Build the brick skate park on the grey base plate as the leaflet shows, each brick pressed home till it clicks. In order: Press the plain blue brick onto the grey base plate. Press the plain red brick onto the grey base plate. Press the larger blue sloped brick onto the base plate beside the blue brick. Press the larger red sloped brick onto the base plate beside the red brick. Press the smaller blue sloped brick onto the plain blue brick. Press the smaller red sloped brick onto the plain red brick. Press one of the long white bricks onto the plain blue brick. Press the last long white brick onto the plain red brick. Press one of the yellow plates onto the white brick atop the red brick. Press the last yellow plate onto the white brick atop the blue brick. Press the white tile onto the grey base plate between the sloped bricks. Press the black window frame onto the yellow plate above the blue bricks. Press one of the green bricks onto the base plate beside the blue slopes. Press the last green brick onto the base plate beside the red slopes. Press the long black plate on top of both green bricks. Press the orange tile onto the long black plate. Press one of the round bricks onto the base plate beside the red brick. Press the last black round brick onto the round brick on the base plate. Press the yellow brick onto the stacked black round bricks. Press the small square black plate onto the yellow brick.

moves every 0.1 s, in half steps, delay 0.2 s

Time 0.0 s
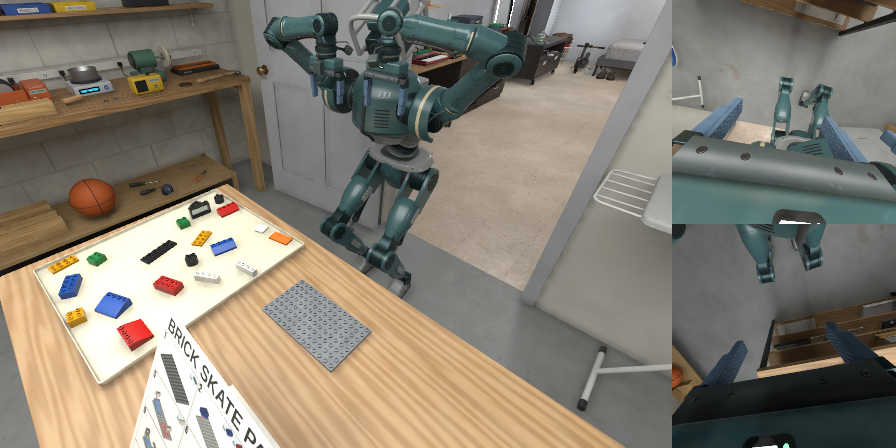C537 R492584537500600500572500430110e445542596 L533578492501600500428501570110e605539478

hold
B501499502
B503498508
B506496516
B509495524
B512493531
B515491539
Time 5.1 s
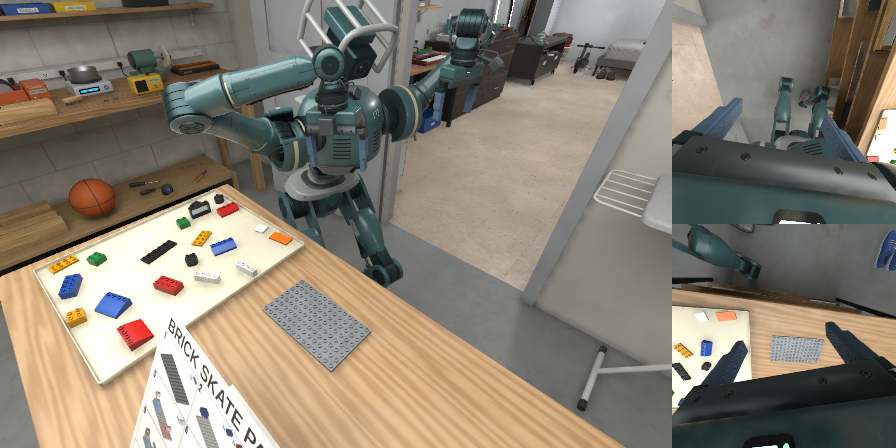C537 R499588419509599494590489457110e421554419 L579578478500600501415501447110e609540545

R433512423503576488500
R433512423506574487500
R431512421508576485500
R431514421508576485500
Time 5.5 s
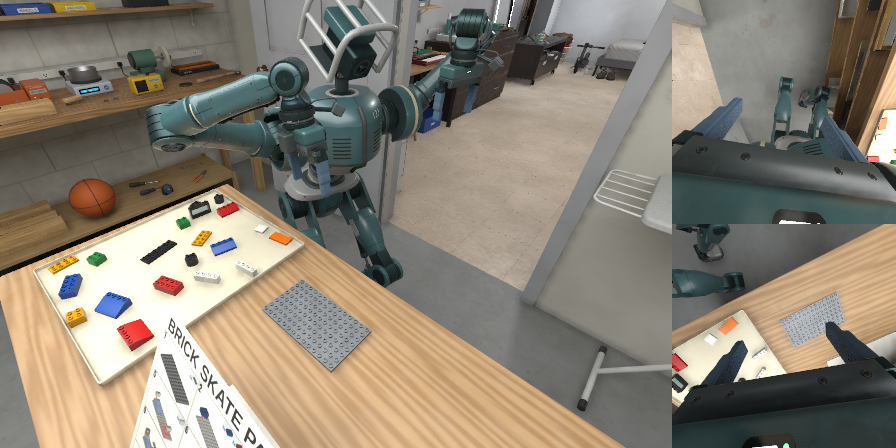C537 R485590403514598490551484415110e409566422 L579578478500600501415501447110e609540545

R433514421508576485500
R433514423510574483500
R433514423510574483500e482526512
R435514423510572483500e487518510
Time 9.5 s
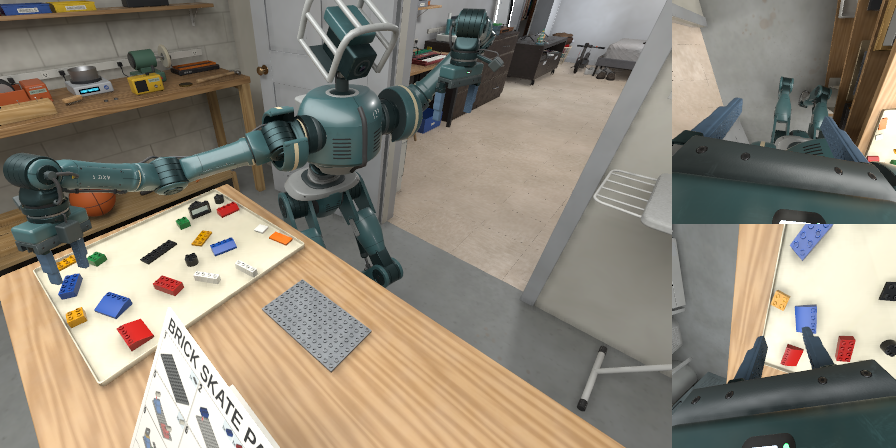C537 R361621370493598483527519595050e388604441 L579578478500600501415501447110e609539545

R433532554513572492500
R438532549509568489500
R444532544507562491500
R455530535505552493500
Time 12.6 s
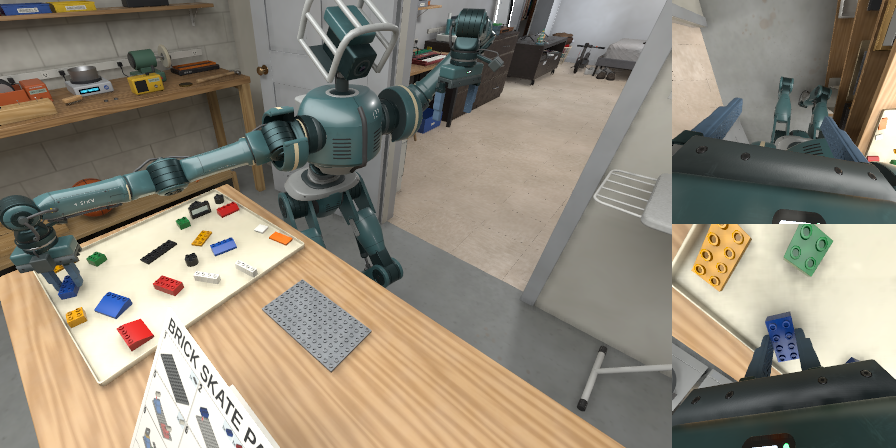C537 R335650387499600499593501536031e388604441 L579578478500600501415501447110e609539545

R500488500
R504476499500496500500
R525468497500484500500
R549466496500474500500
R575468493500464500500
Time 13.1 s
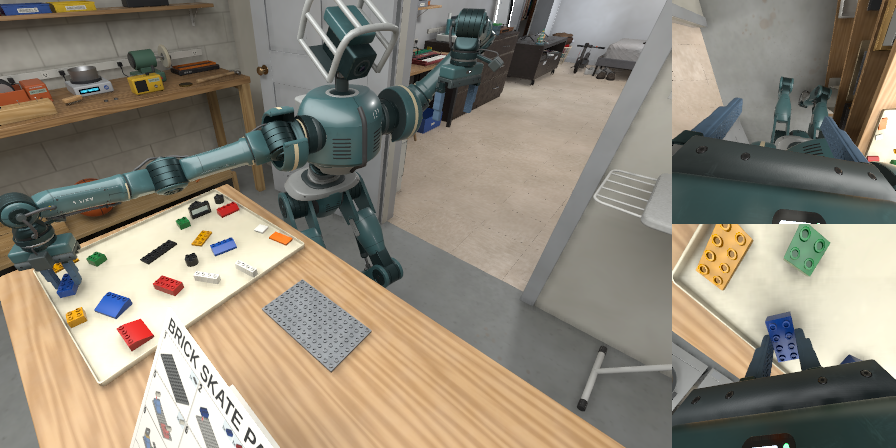C537 R336648387500600498593501537031e388603441 L579578478500600501415501447110e609539545

R596472492500456500500e486522551
R612478492500450500500e480498548
R620480491500446498500e483482542
R626484487500444496500e486470531
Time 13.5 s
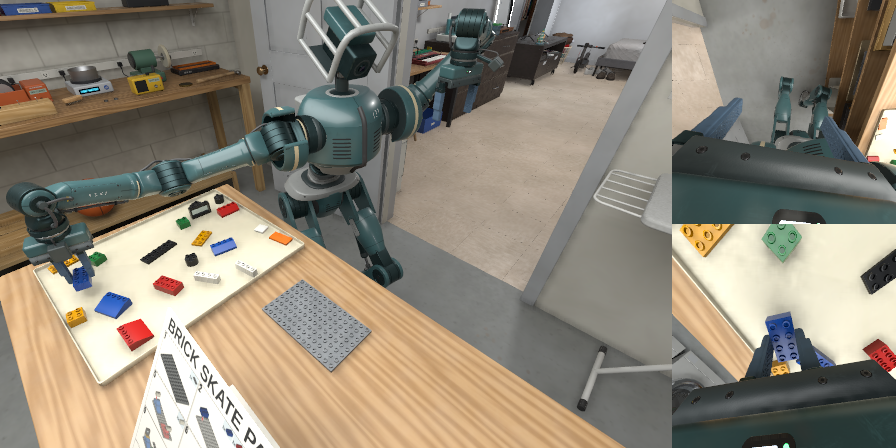C537 R351641385498600498581502559031e386610450 L579578478500600501415501447110e609539545

R625486487502446496500e490458517
R626490487502446498500e493452505
R626492487500446498500e499466490
R629494486500444498500
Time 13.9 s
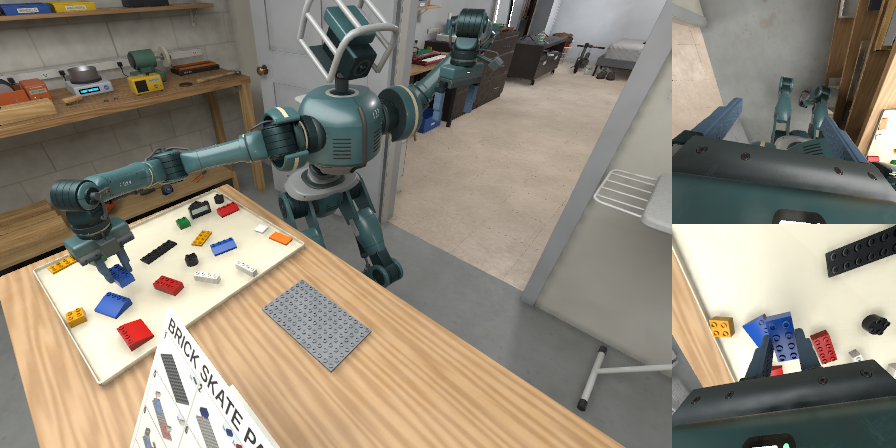C537 R377638384499600499551501586031e383604457 L579578478500600501415501447110e609539545

R629496486500444498500
R629498486500444498500
R626498487500446498500
R626500487502446498500
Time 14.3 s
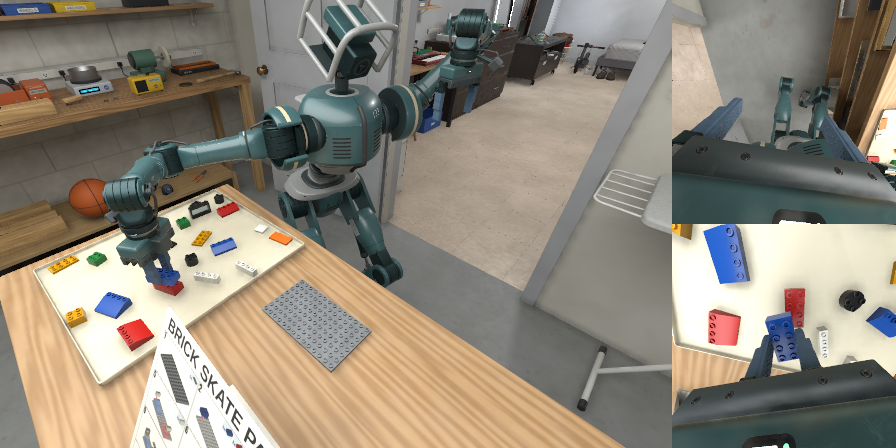C537 R404636381499600499513501599031e383598452 L579578478500600501415501447110e609539545

R627500485502446500500
R625502485500446500500
R623504487500446498500
R618508488500448498500
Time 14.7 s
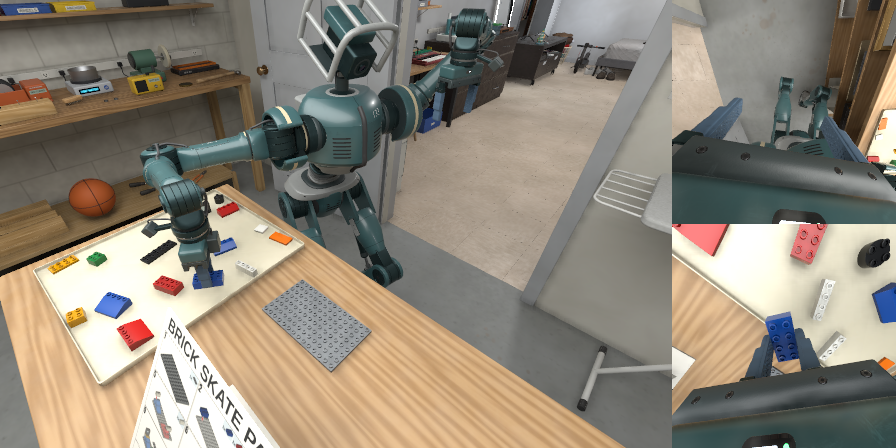C537 R431636379499600500473500596031e388595440 L579578478500600501415501447110e609539545

R608510489500452498500
R590512491500460500500
R567516492500470500500
R539520497498482500500
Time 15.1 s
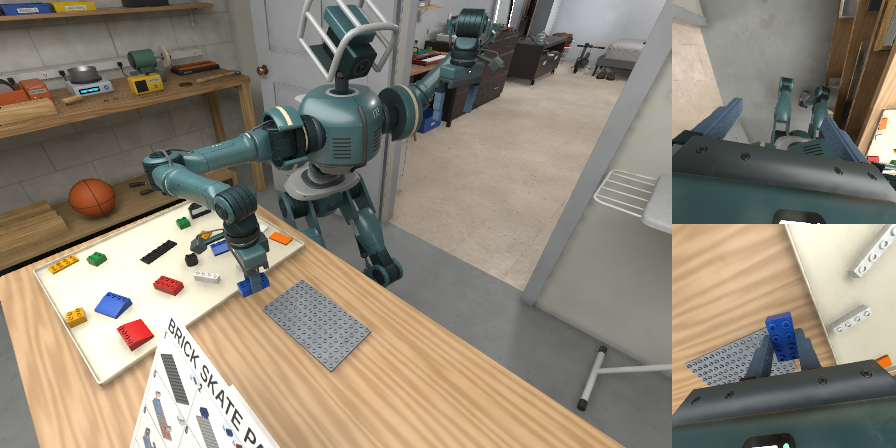C537 R456638377500600500438500579031e399592425 L579578478500600501415501447110e609539545

R514522498
R502514500500498498500
hold
R498500500
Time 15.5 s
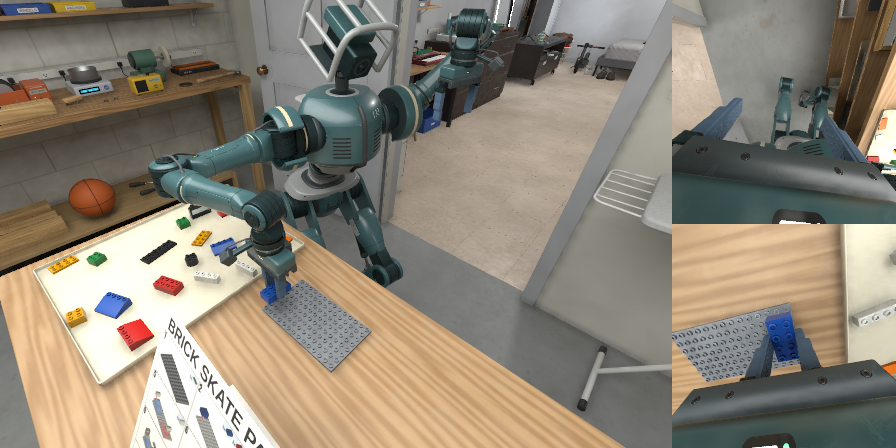C537 R466642376499600500427500569031e404592419 L579578478500600501415501447110e609539545

hold
R500502500
R503512504
R507524511
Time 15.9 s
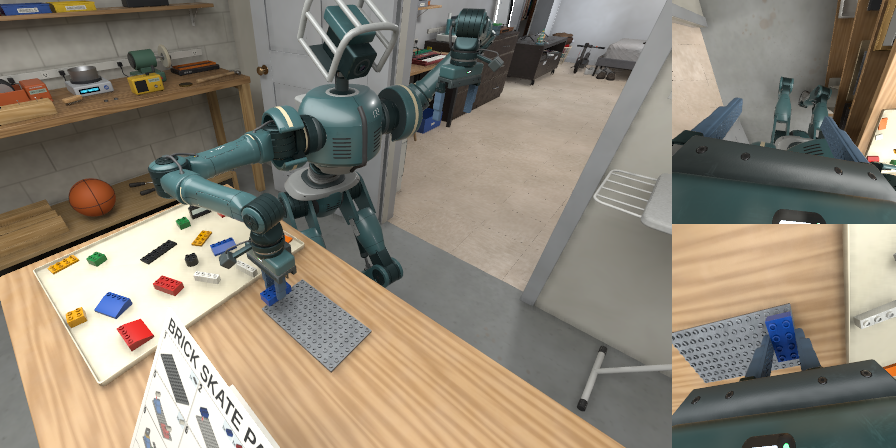C537 R466643376500600500427500568031e404592419 L579578478500600501415501447110e609539545

R508530515498498500500
R508528513
R505518507
R502510502
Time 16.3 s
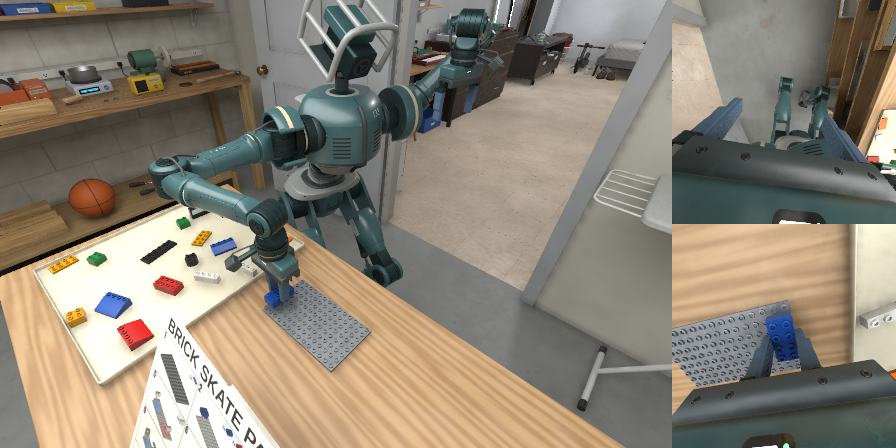C537 R467648378500600499426501568031e404593419 L579578478500600501415501447110e609539545

R500508500
R500506500
R500506500
hold
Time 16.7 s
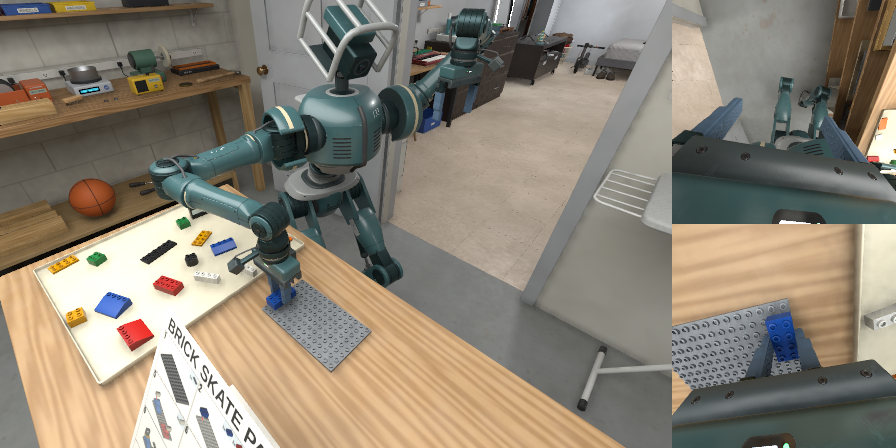C537 R468650379501600499426501568031e403594419 L579578478500600501415501447110e609539545

hold
R500508500
R500512500
R500518500
R500524500
R498528500
R498526500
R498528500
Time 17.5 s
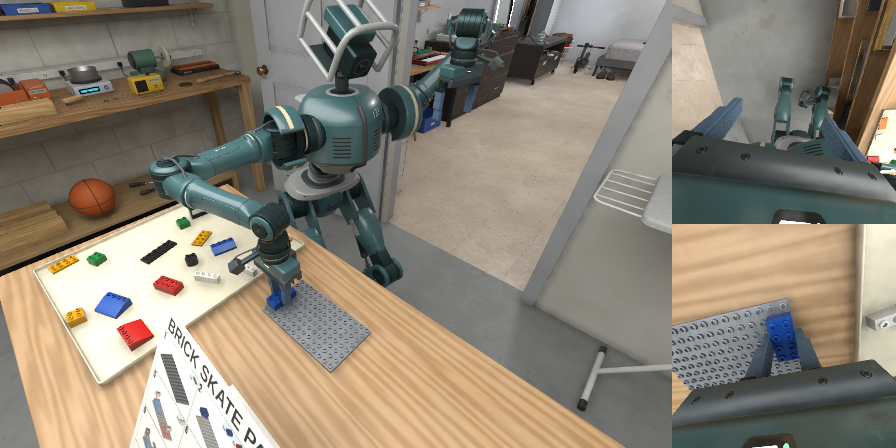C537 R468651379501600499426501568031e403594419 L579578478500600500415501447110e609539545

R498530500
R498528500
hold
hold
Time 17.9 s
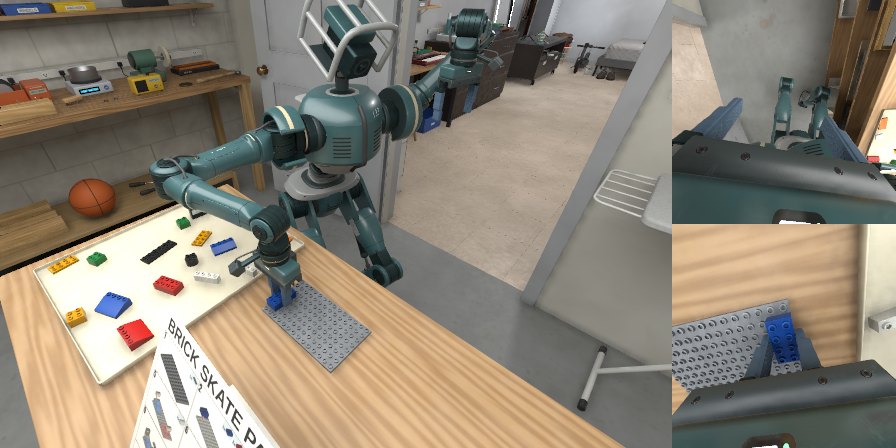C537 R468652379500600499426501568032e404594419 L579578478500600500415501447110e609539545

R498514500502498502510
R498504500
R500500500
R500496500502500500512
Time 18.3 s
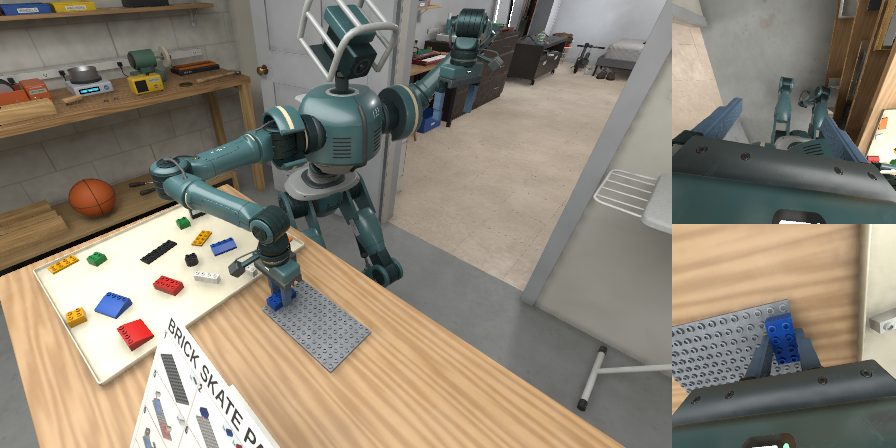C537 R468652379501600499426501568036e403594419 L579578478500600500415501447110e609539545

R500476500500502500500
R496454500498498500500
R475450505498478500500
R449458508500454500496
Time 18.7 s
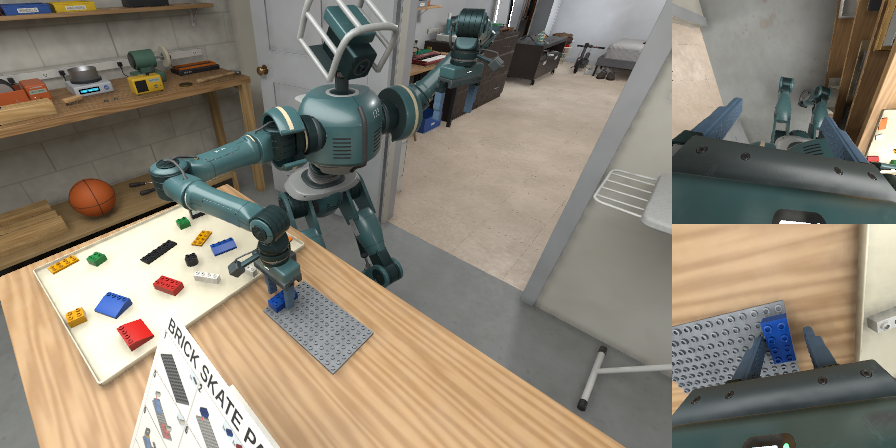C537 R468650379500600499426501568054e403594419 L579578478500600501415501447110e609539545

R426470511502438500500
R412478513502430500500
R406482513502428500500
R406486513502426500500
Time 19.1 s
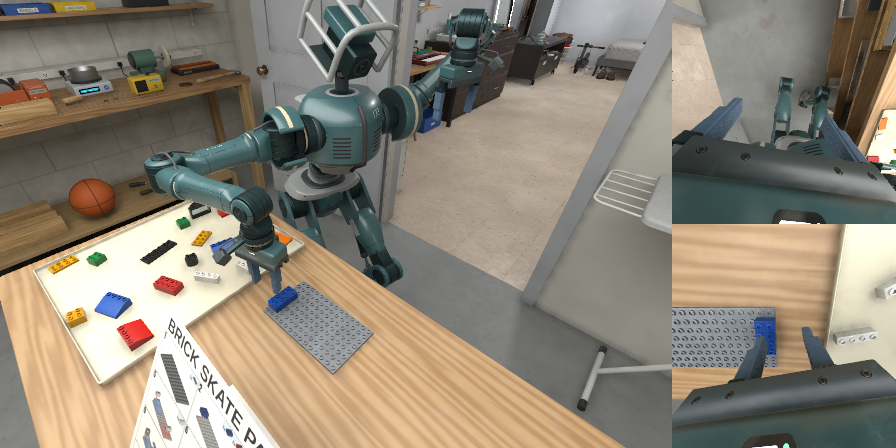C537 R458641380501600499410501544050e397593426 L579578478500600501415501447110e609539545

R404490514500426500500e464510562
R404494514500426500500e468512565
R404494514500426500500e477512560
R404494512502424500500e479508554
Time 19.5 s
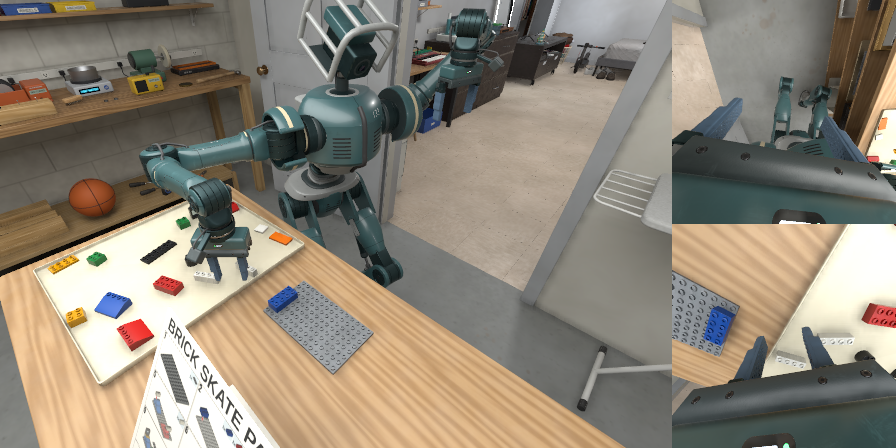C537 R438638383501600500400501491050e388594440 L579578478500600501415501447110e609540545

R404498514502424502500e481506552
R406502515500426502500e486506547
R410504513500430500500
R418508512500436500500
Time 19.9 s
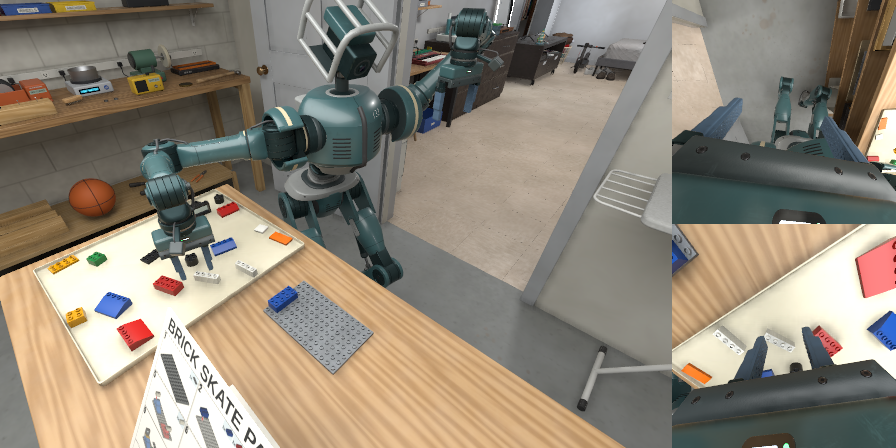C537 R417636385500600500420500440050e383596452 L579578478500600501415501447110e609539545

R432514510500446500500
R449518506500456500500
R471520503500472500500
R490522501500488502500
